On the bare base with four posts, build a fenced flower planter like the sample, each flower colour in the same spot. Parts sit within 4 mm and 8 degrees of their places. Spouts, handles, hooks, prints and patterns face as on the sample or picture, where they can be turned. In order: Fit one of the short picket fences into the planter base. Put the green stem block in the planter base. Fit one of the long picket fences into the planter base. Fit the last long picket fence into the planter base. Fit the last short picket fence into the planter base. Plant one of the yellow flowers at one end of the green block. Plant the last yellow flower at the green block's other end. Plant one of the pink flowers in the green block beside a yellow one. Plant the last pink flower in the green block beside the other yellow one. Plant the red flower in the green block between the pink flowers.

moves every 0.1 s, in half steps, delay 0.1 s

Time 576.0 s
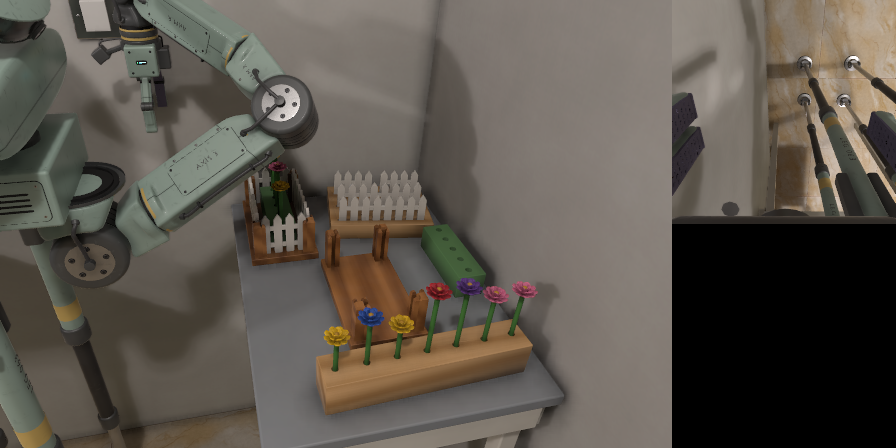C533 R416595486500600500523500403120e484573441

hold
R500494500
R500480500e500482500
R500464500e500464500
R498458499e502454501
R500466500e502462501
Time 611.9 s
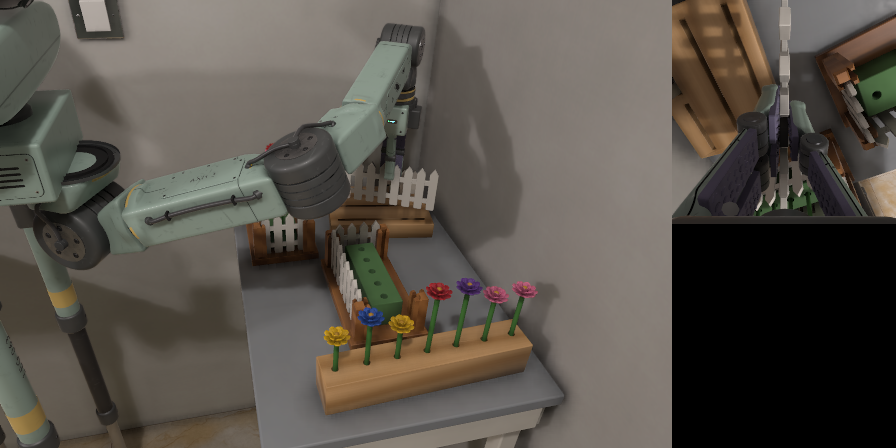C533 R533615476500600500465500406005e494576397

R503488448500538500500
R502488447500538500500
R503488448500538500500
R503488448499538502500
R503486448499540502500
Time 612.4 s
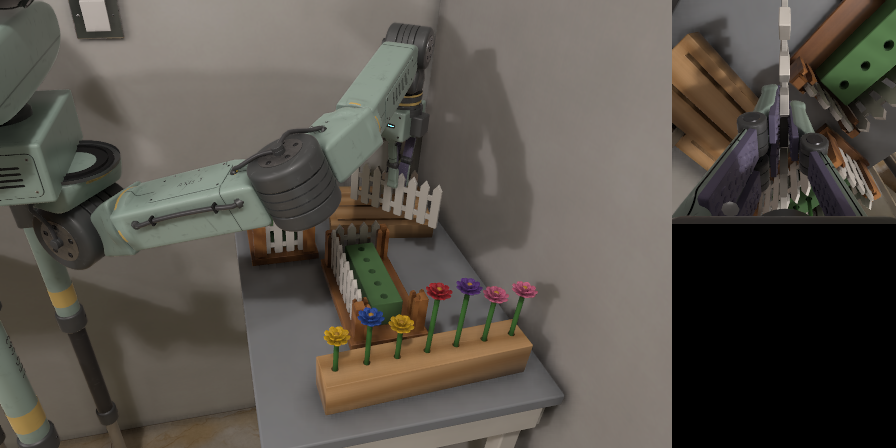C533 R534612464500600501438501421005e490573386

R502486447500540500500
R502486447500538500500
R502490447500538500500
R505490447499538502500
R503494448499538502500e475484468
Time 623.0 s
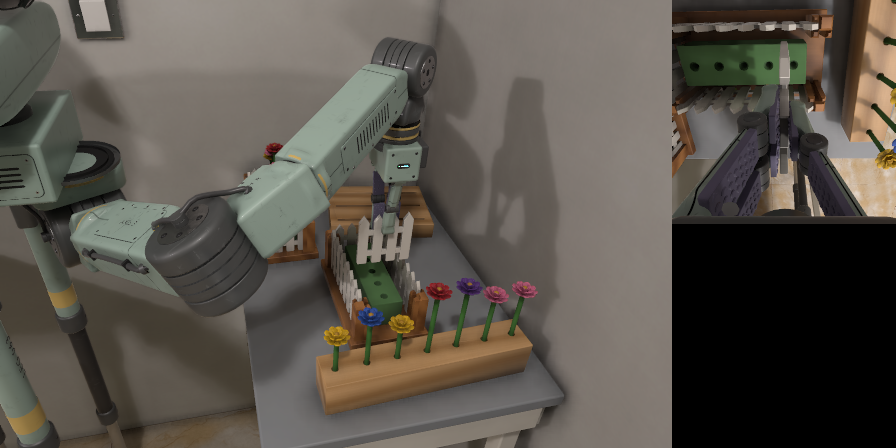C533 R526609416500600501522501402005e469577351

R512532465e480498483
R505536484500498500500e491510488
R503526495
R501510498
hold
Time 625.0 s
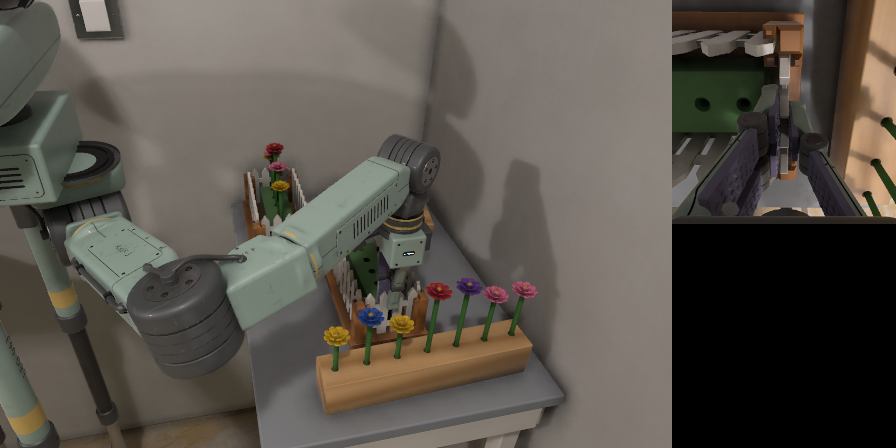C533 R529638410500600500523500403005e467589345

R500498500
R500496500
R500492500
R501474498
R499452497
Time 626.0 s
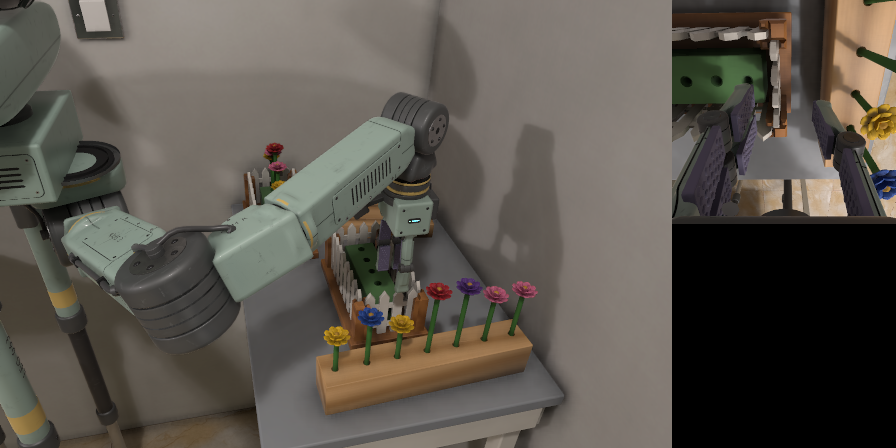C533 R529619406500600500520500402045e464580346

R504450432500518500500
R502452424500520500500
R503456427500520500500
R500472442500516500500
R502488459499512502500
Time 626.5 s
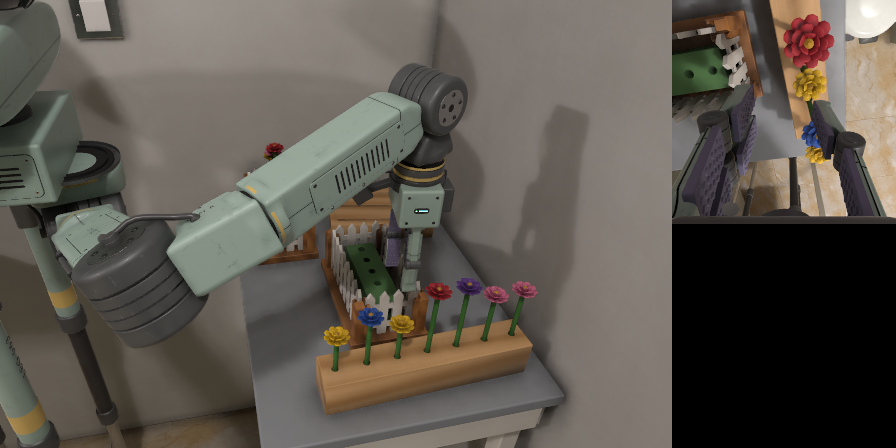C533 R529607389500600501504501400045e457576342

R501498479
R501500494498502499500
hold
hold
R499526502e496506495
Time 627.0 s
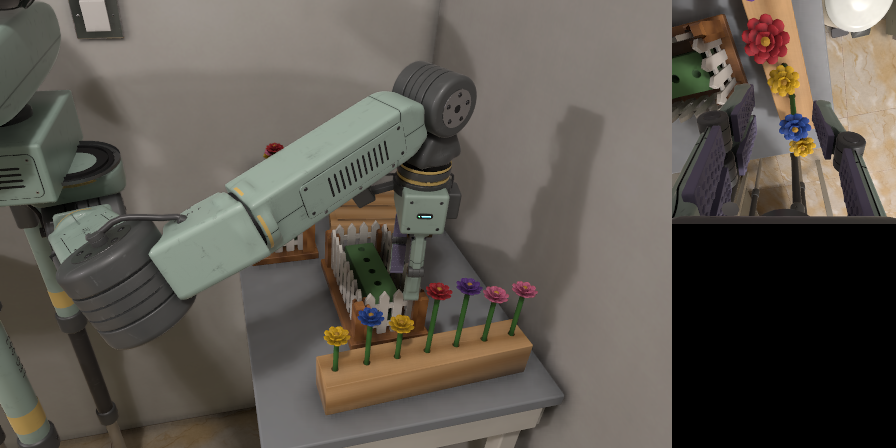C533 R529606385500600500500500400045e456575342

R497556501e494520487
R498580499
R500584500
R499572502
R499552502
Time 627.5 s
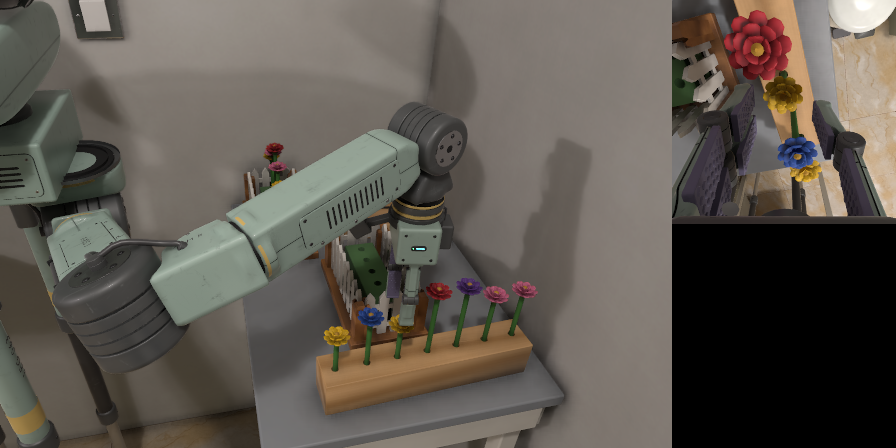C533 R529624385500600500500500400045e455583338

R500526500
hold
hold
hold
R500500500500500500478
hold
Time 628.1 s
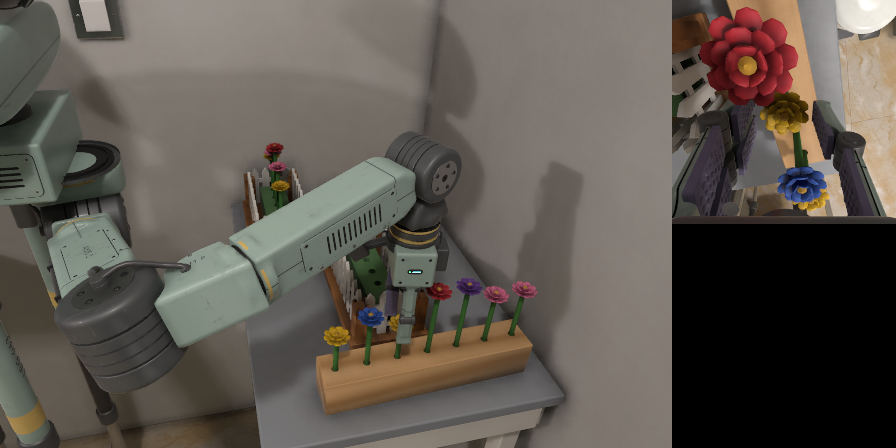C533 R529627385500600500500500400045e455585338

hold
hold
hold
hold
hold
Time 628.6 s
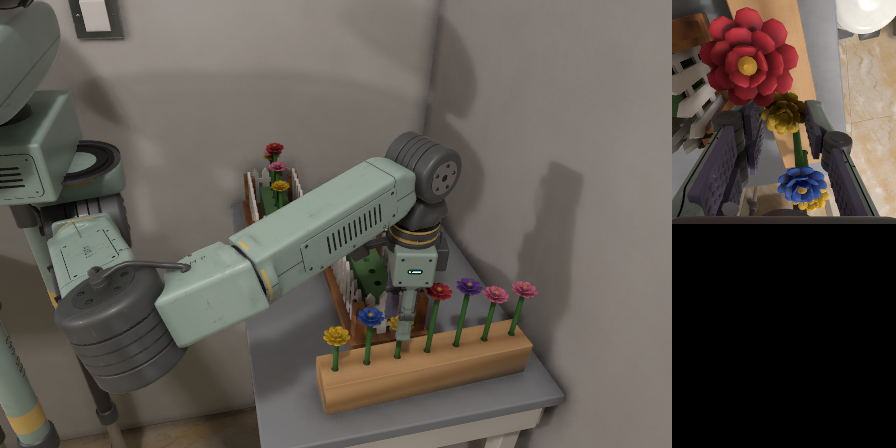C533 R529627385500600500500500400029e455585338

hold
R500486500
R500460500
R500428500500500500496
R500406500
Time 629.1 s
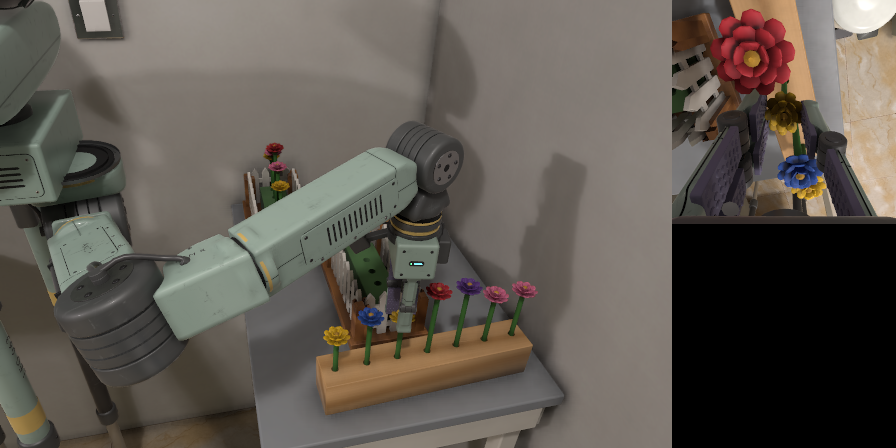C533 R529620385500600500500500400026e455581339

R501406503
R501418510
R506440525
R512460545
R524474568
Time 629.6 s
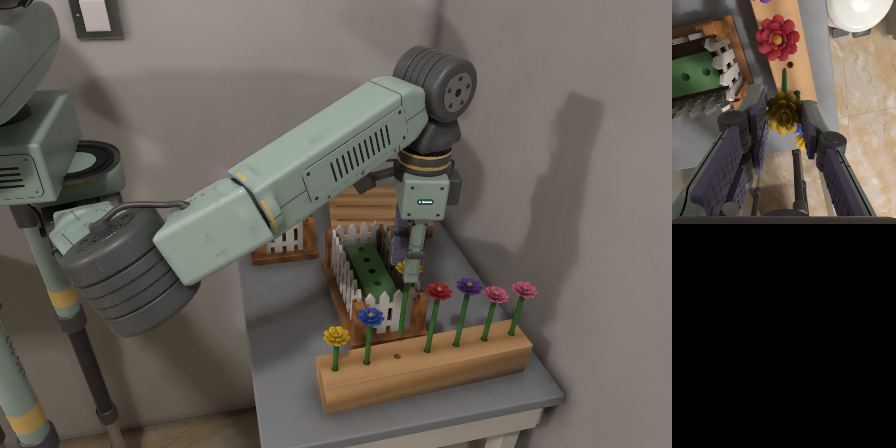C533 R530601390500600500500500400025e458572345

R534482591
R531490599
R524494603e548480560
R507496589
R489498568
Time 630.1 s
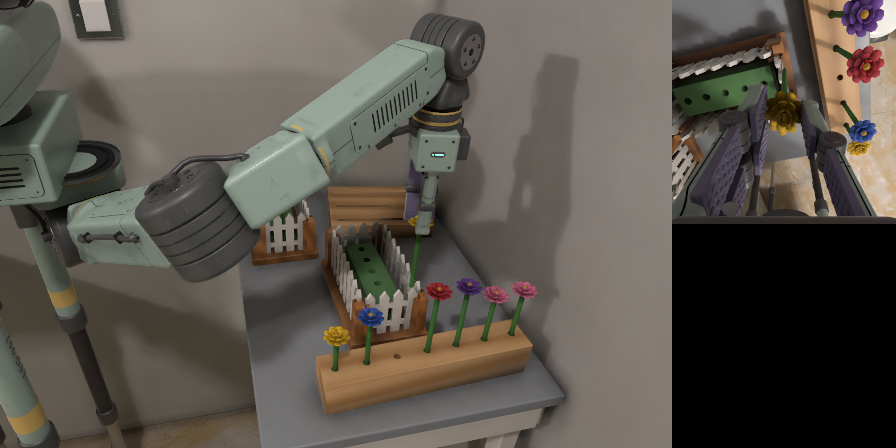C533 R536598414500600500500500400025e471567359

R481500542
hold
R498500503
hold
R500500500
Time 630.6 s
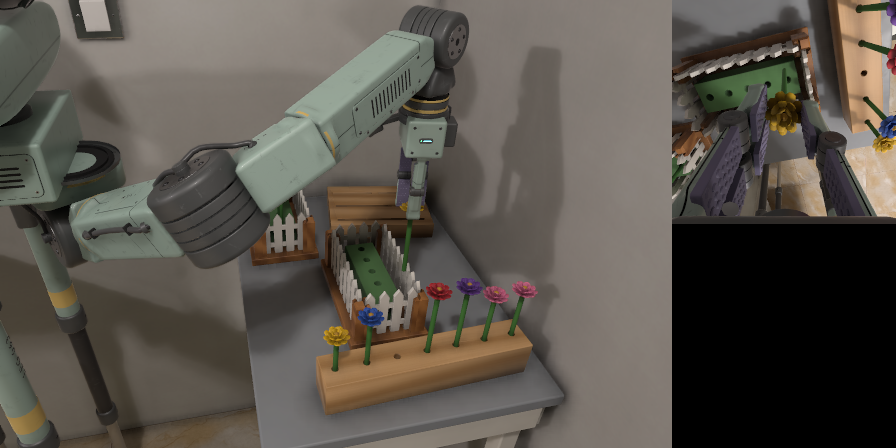C533 R534598419500600500500500400025e472567361

R491508499
R475522494
R467536492502500501500
R466544491
R475544494
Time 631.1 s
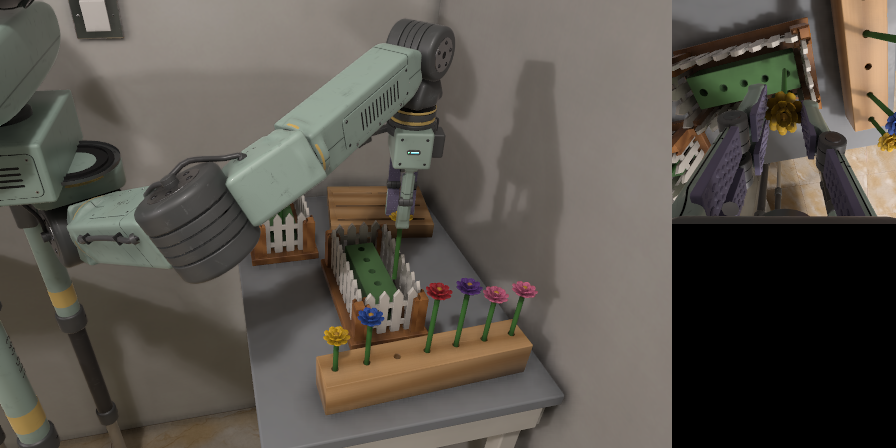C533 R528604418500600501500501400025e469570355

R488536497
R497530501
R502526501
R500526500
R500528500
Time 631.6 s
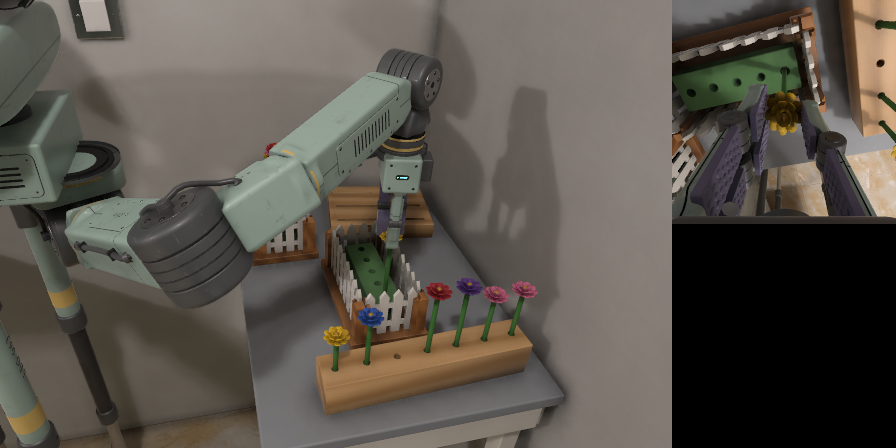C533 R527613418500600501500501400025e468573352

R500534500
R503548499
R503554499
R500552500
R500542500
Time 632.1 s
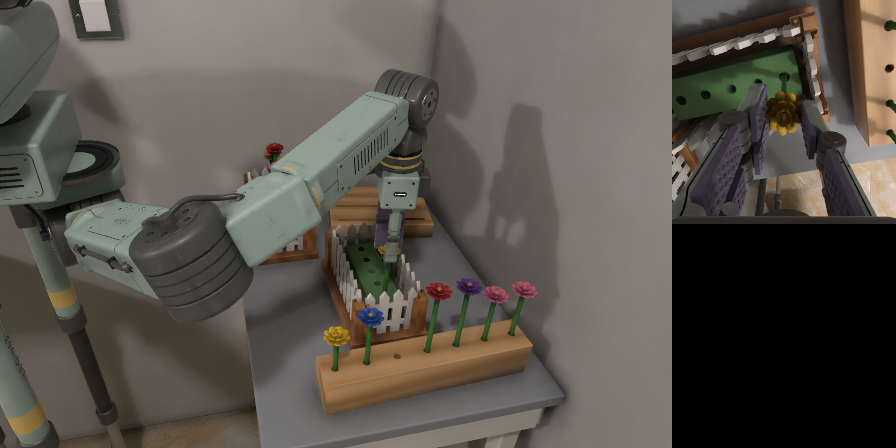C533 R527620418500600500500500400025e469577351

hold
R503516499
R503508499
R502504501
R500504500
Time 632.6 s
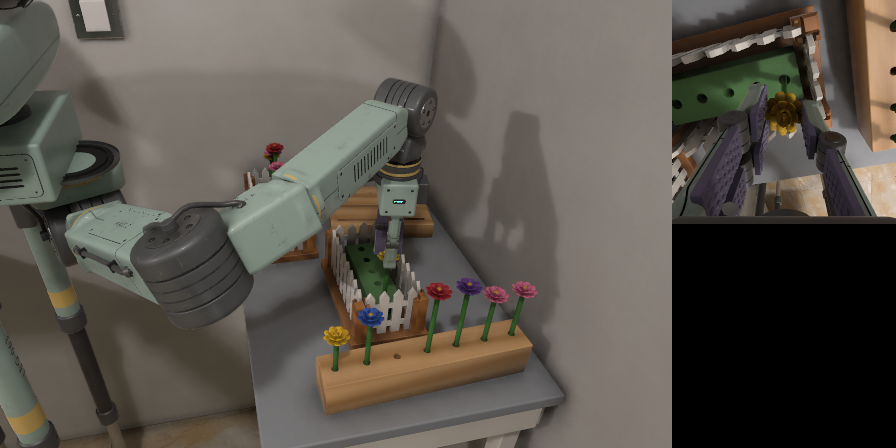C533 R527621418500600501500501400025e469578351

hold
hold
hold
R500502500502500501520
hold
R500500500e497494501
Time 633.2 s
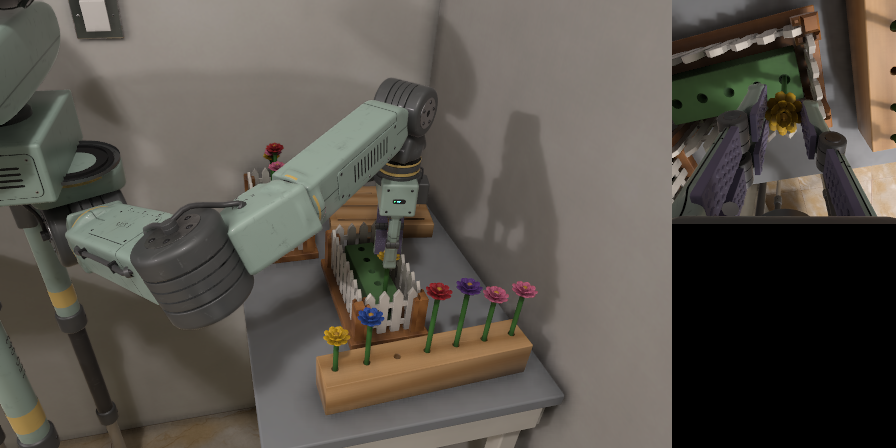C533 R527621418500600501500501400029e469578351

R500494500
R500474500
R501458498
R499452495
R493458489
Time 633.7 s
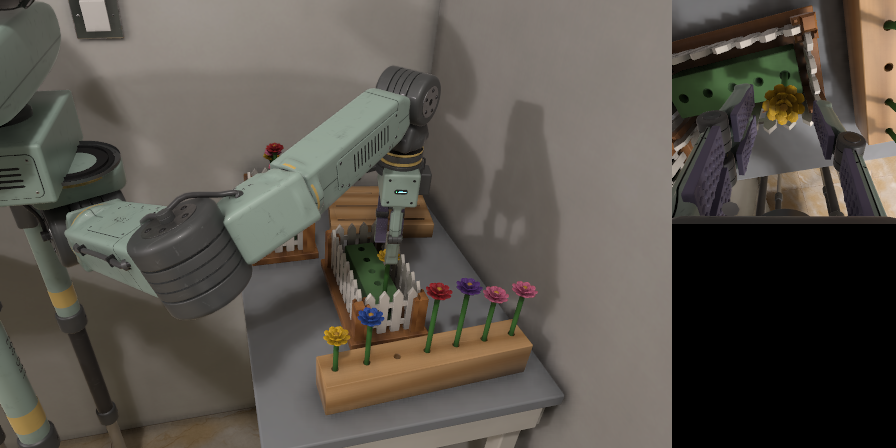C533 R527614417500600501500501400045e468574352

R481472465
R470484442
R458494423497500501500
R452498414
R449502410
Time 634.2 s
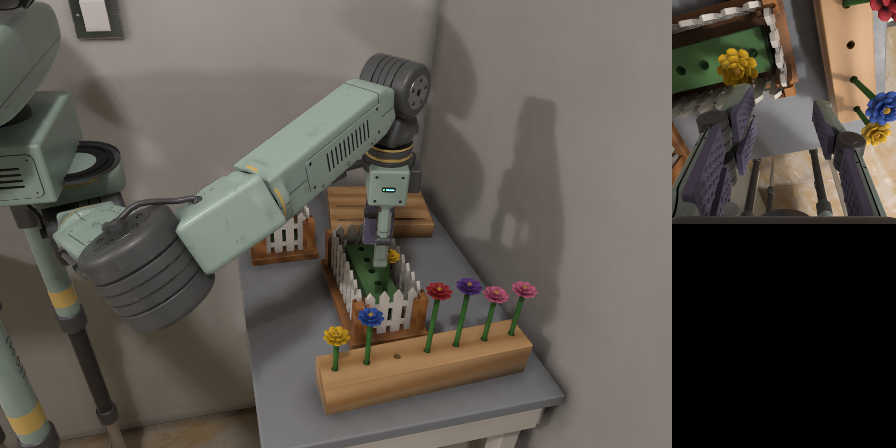C533 R519610403500600500500500400045e456574343

R449504408
R451504411500500500500e422518455
R456506419e418500466
R466510437e428484480
R476514455e449488488
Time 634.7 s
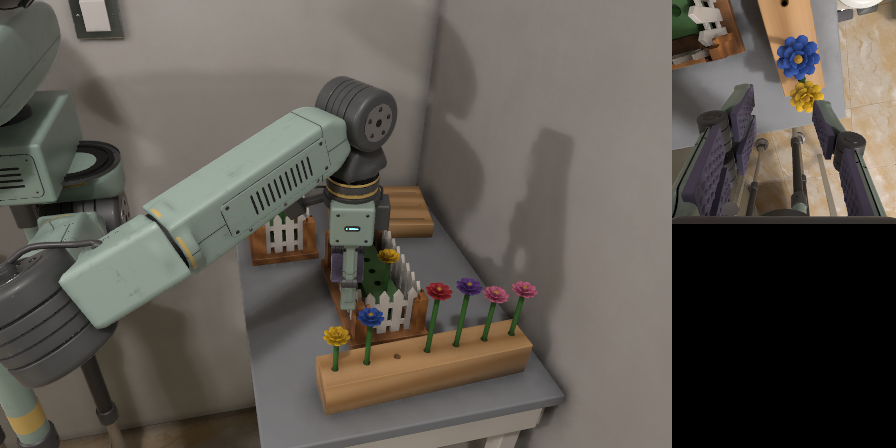C533 R507611382500600501500501400045e436577332

R490510478
hold
R500500500
hold
R500504500
R500520500
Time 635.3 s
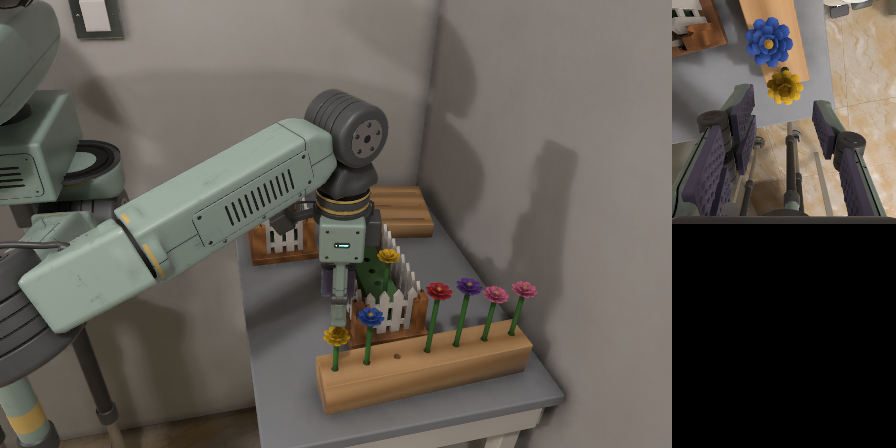C533 R506613379500600500500500400045e433576331

R498538499
R498552499
R500558500
R499550502
R500534500
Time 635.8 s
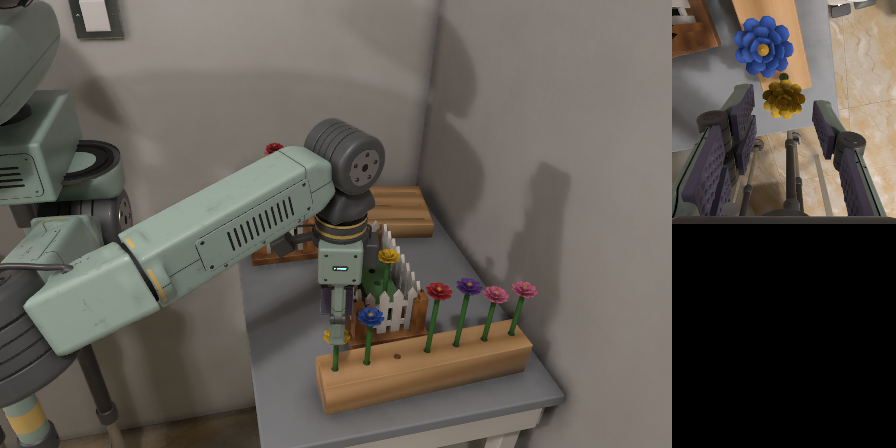C533 R505625379500600500500500400045e432583329

R500518500
R500506500
hold
hold
R500500500500500500476
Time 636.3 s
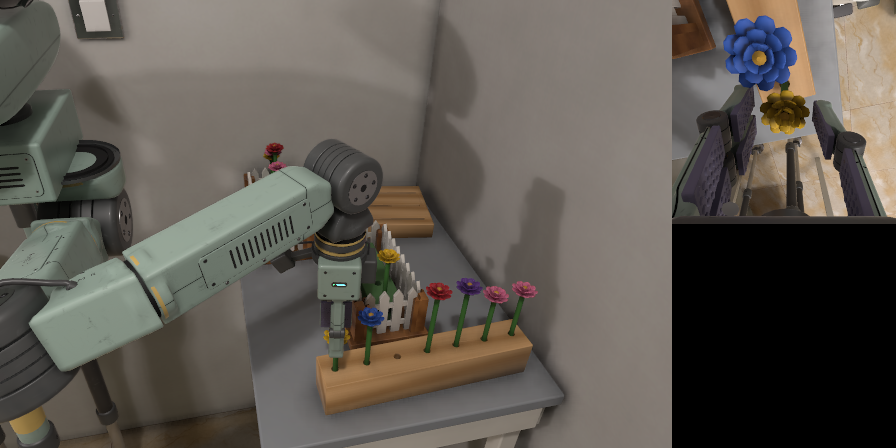C533 R505627379500600500500500400045e432584329

hold
hold
hold
hold
hold
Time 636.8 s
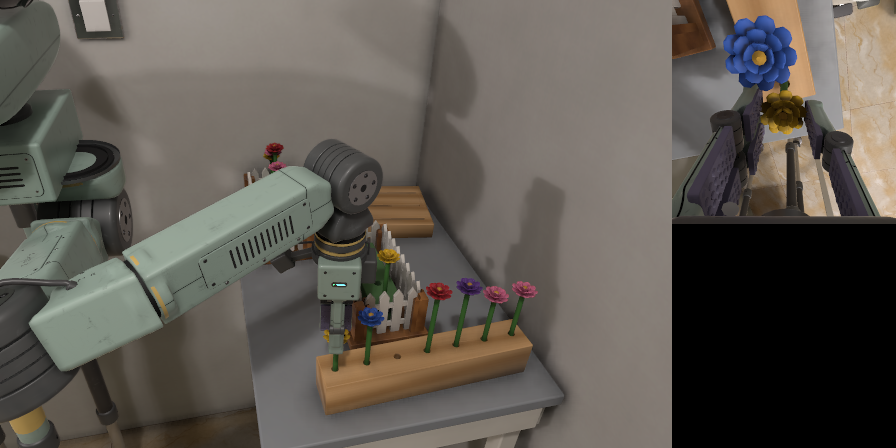C533 R505627379500600500500500400030e432584329

hold
hold
R500496500
R500474500
R500448500
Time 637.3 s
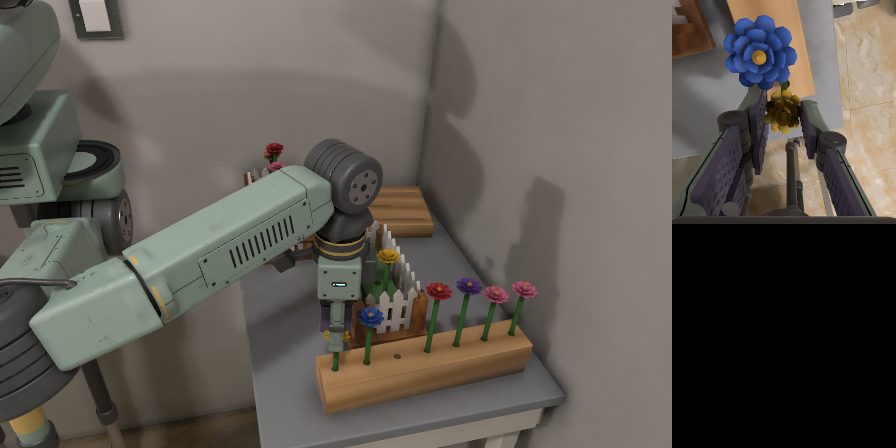C533 R505625379500600500500500400025e432583329

R500422500e501456514
R502414501
R503420507
R505438515
R507454530
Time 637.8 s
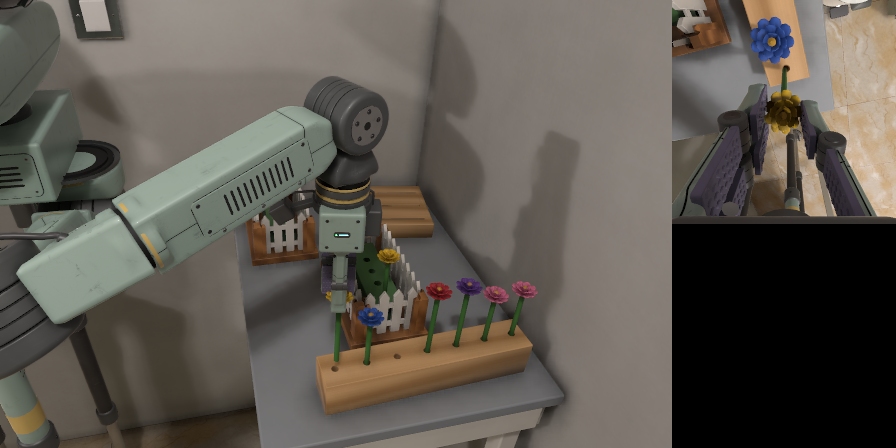C533 R506605381500600500500500400025e434573333

R513464548e539482521
R520470571e555482529
R525478586e564480537
R529484598e574484543
R530490600
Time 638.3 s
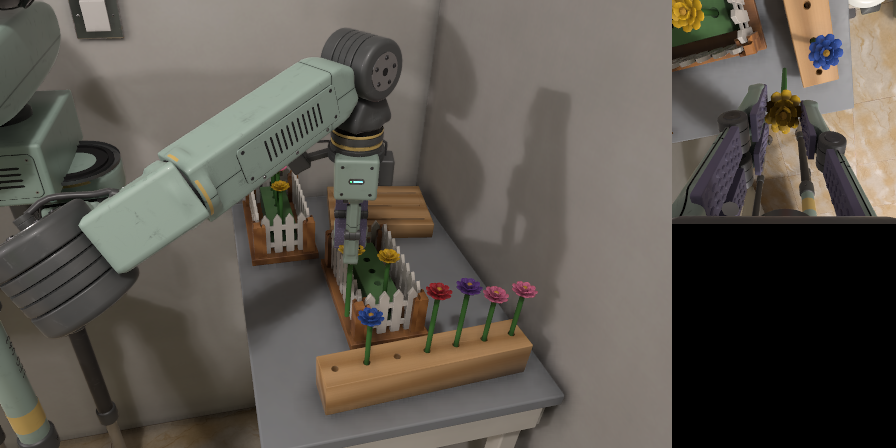C533 R511599398500600500500500400025e448568341

R532492601
R531496603
R531498603
R531500603
R531500603
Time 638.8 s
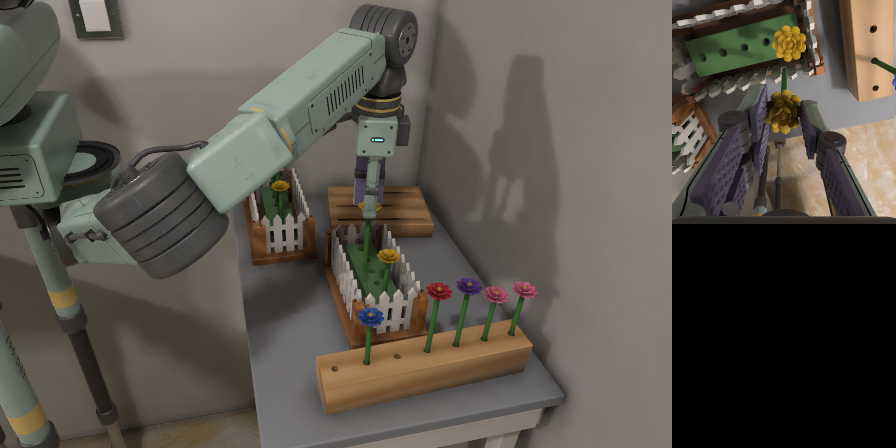C533 R519598424499600500500500400025e465563357

R530500605e570508573
R527500601e566512576
R523502596
R517502580
R510500560
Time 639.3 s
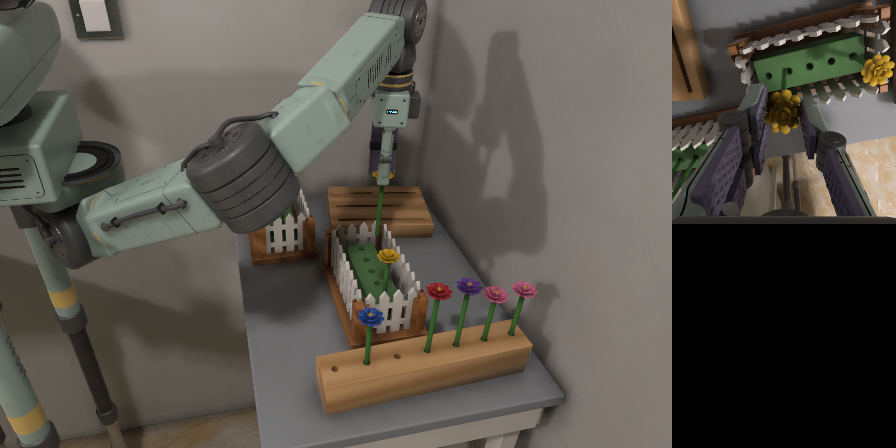C533 R525598451500600500500500400025e480564376

R505500531
R503500511
R500500500
hold
R497502498
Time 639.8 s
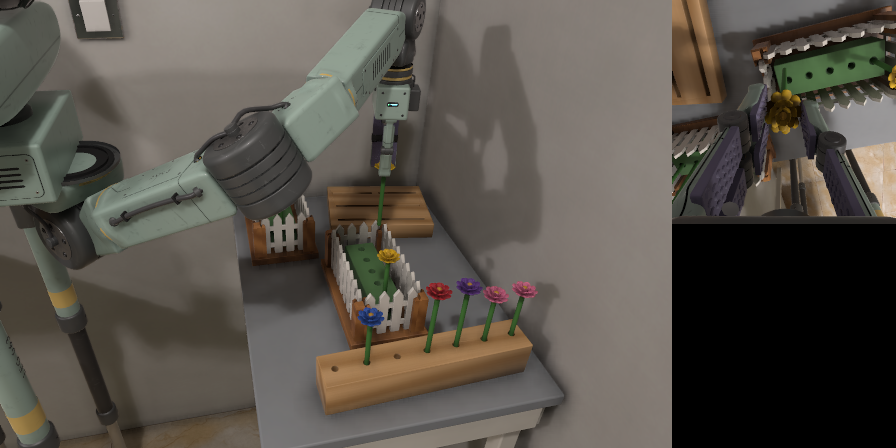C533 R526598453500600500500500400025e482564379

R482516496
R467530492502500501500
R463540491
R469542493
R482540496
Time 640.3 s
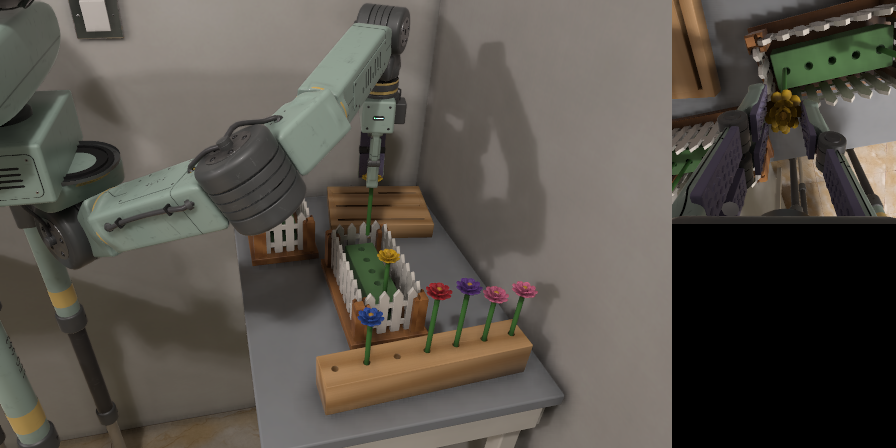C533 R519607452500600501500501400025e480566373

R494532499
R498526499
R500524500
R501518498
R501514498
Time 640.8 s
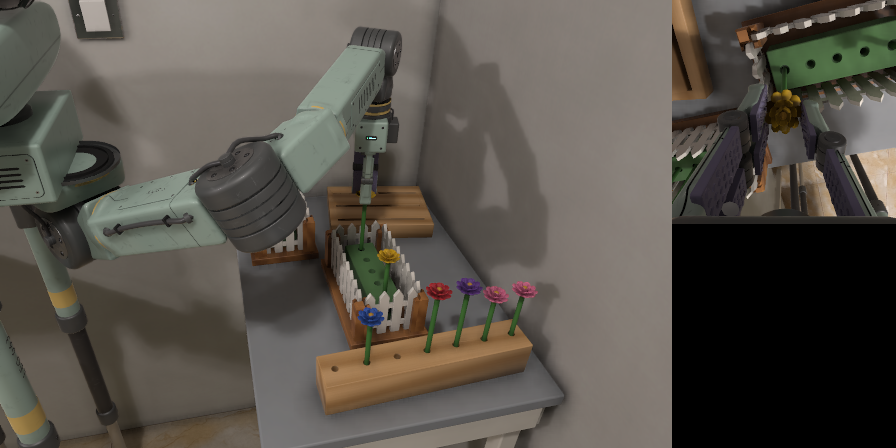C533 R518612452500600501500501400025e481569371

R501516498
R501528498
R501542498
R501552498
R500554500e504516493
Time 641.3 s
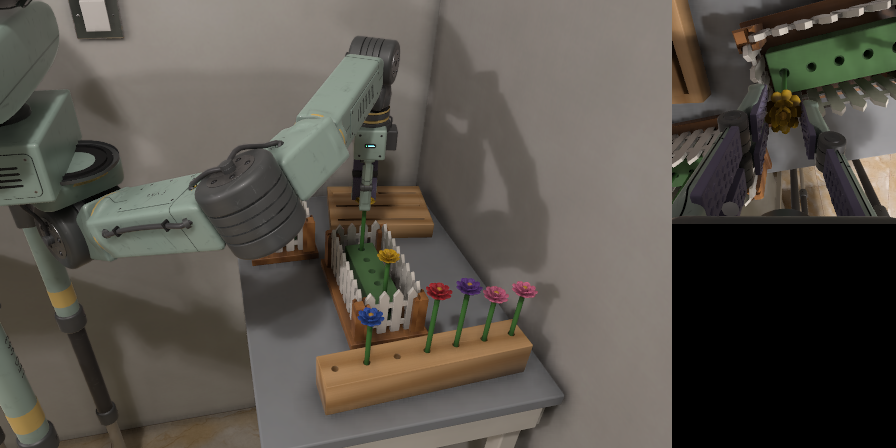C533 R518618451500600502500502400025e481572370

R500548500e503512495
R501538498
hold
R501512498
R501506498
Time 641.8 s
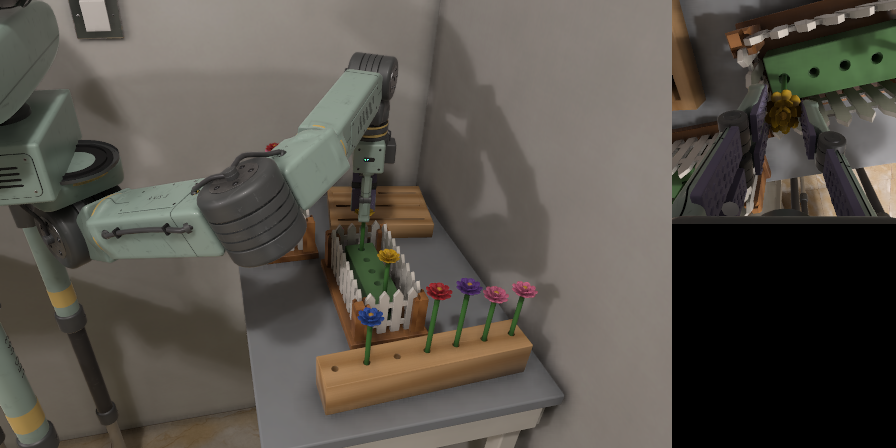C533 R518621451500600502500502400025e481573369

R501504498
hold
R500504500
hold
R500504500499500502520
R500502500
hold
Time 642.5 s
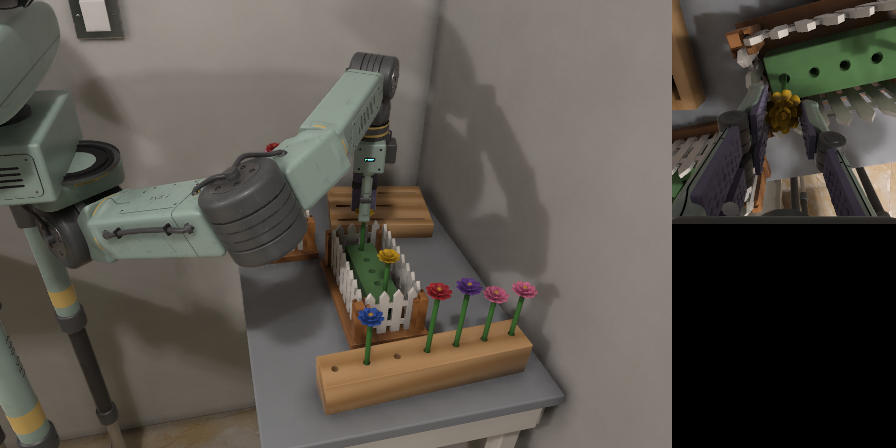C533 R518621451499600501500501400031e481573369

R500498500
R500492500
R500470500
R501450498
R509444494
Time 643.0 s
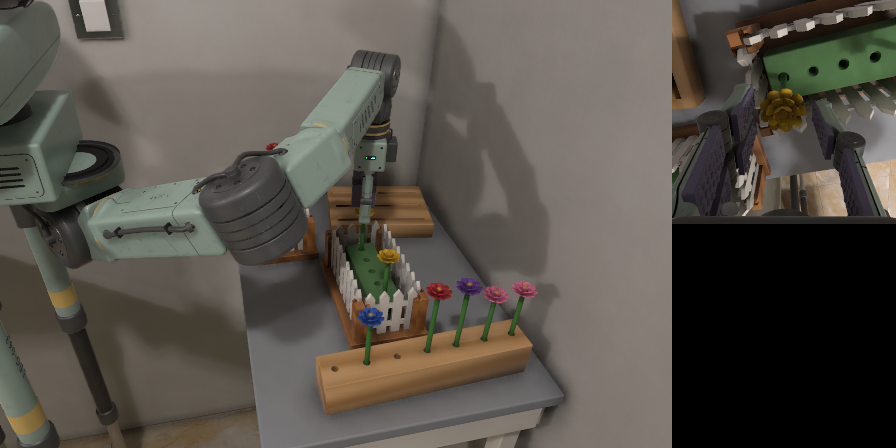C533 R518616451499600501500501400045e481571370

R520452482499502497500
R542464462500506496500
R563474442499510495500
R579484429499512495500
R586492421498514492500
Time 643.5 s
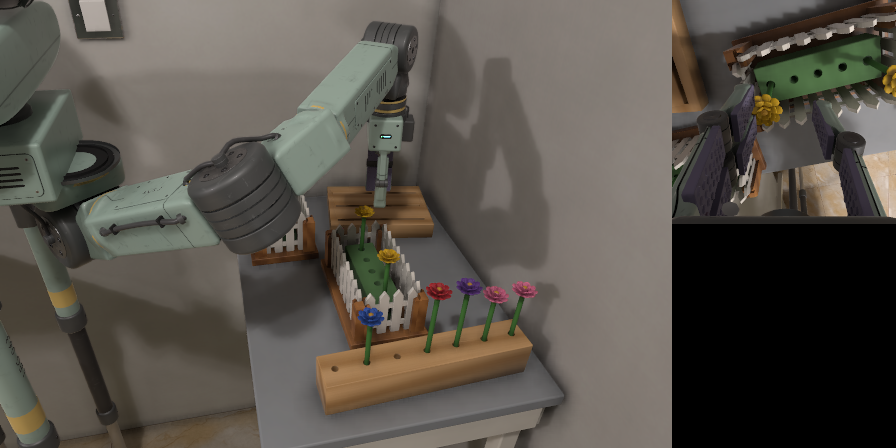C533 R528607443502600501495501400045e479569368

R587496419498514492500
R588496420498514492500
R588496420498514492500
R589496419497514489500
R587496422497512489500
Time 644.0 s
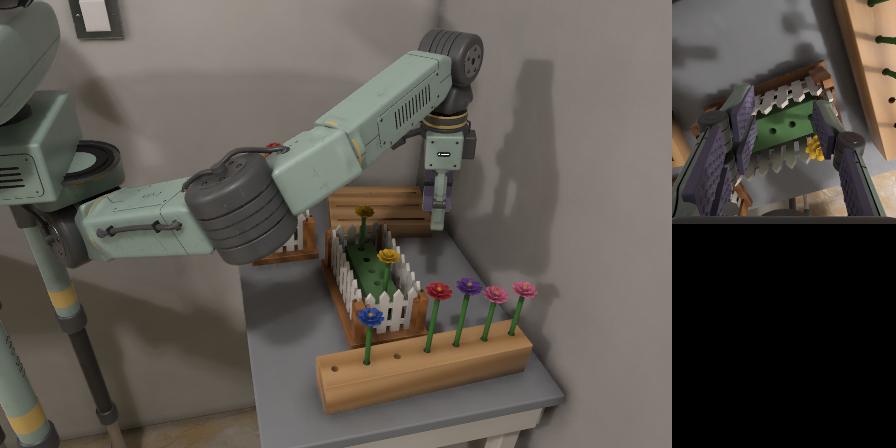C533 R553606420509600499482501402045e479571367

R587496422496512491500
R587496422495510492500
R583500426497508493500
R567504440
R551510454
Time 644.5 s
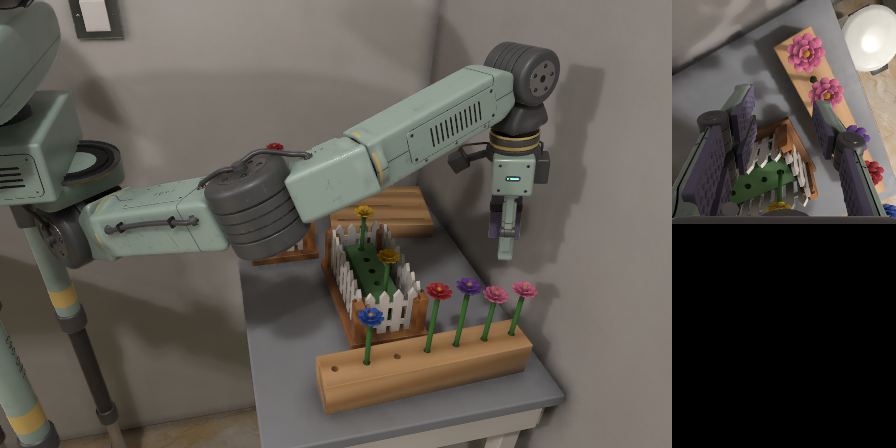C533 R573605401513599497474500403045e484573374

R528508477
R511504493
hold
hold
hold
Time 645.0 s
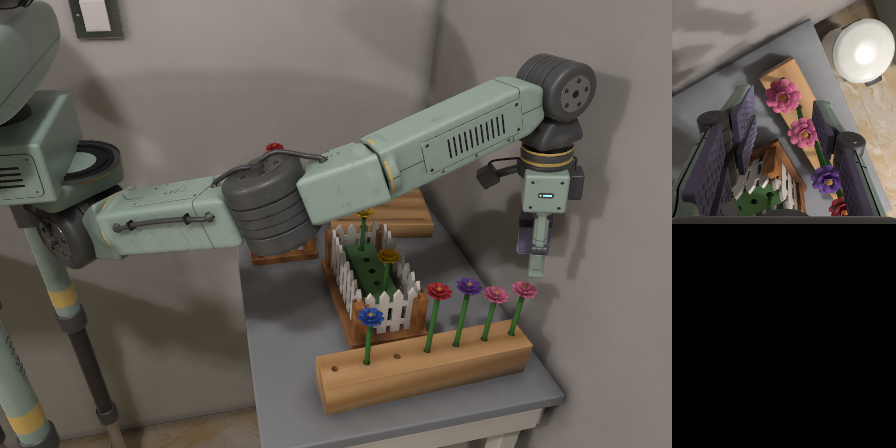C533 R577606398514599496475500403045e486574376

R499518502
R499538502
R499556502
R500558500
R500552500
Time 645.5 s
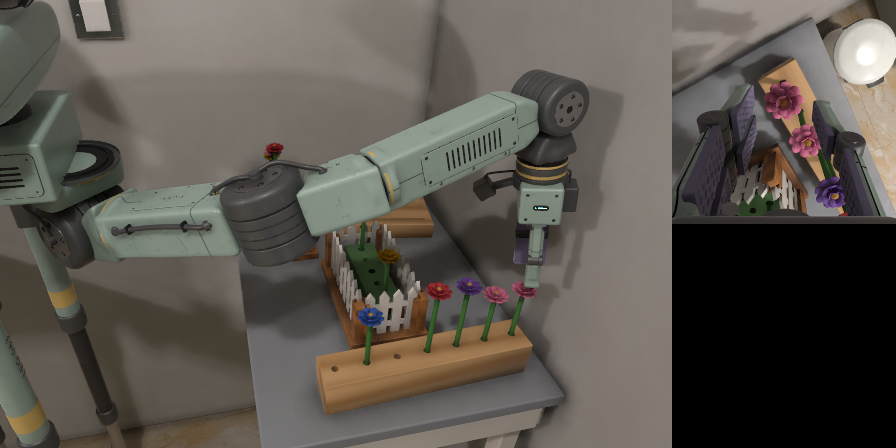C533 R576616398514599496475500403045e485578372

R500534500
R500518500
hold
hold
hold
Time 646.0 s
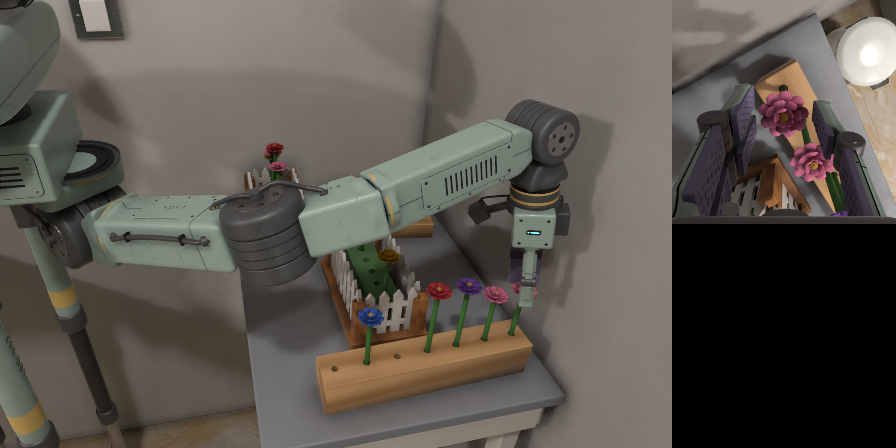C533 R577621398514599496474500403045e485580370

R499500502500500500476
hold
hold
hold
hold
hold
